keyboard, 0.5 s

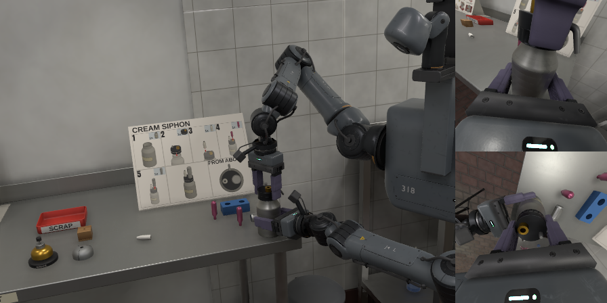R 75 523 1212, 1 100 0, -68 0 73, 57. L 72 605 1215, -67 14 73, 73 0 68, 70. Base. Camera 1504, -2 31 95, 100 8 0

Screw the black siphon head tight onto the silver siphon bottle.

R> e56 x10 L> x10
